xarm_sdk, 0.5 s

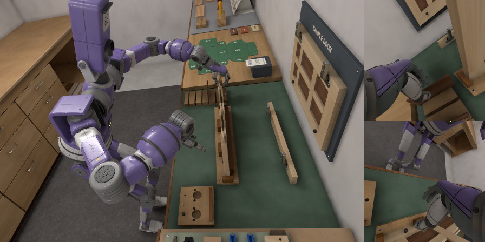R 459 -161 150, 50 6 -87, -67 66 -34, 61, tips 14 9 124, 24 84 125, 6 85 125, -10 40 66. L 579 343 99, 0 0 -100, -100 -1 0, 18, tips 15 -30 124, 23 -62 125, 6 -64 125, -10 -40 66. Base. Camera 592 -816 908, -18 72 -67, 98 7 -19
right.set_servo_cartesian([459.5, -160.8, 150.0, -158.8, 21.7, -126.4])
right.set_gripper_position(539)
right.move_thumb(14.5, 8.6, 124.5)
right.move_index(23.6, 84.4, 125.1)
right.move_middle(6.0, 84.5, 125.5)
right.move_ring(-9.9, 40.3, 65.7)
left.set_servo_cartesian([578.5, 343.1, 98.8, 180.0, 0.2, -89.7])
left.set_gripper_position(160)
left.move_thumb(15.2, -29.5, 124.3)
left.move_index(23.5, -61.6, 125.3)
left.move_middle(6.3, -63.5, 125.3)
left.move_ring(-9.9, -39.8, 66.0)
base.move(0.0, 0.0, 0.0)

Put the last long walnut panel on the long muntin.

right.set_servo_cartesian([459.5, -160.8, 150.1, -158.8, 21.7, -126.4])
right.set_gripper_position(541)
right.move_thumb(14.5, 8.7, 124.5)
right.move_index(23.6, 84.6, 125.1)
right.move_middle(5.9, 84.4, 125.5)
right.move_ring(-9.9, 40.7, 65.4)
left.set_servo_cartesian([578.5, 343.1, 88.7, 180.0, 0.2, -89.6])
left.set_gripper_position(19)
left.move_thumb(15.3, -37.0, 124.3)
left.move_index(23.6, -52.0, 125.5)
left.move_middle(6.3, -53.9, 125.4)
left.move_ring(-9.9, -39.8, 66.1)
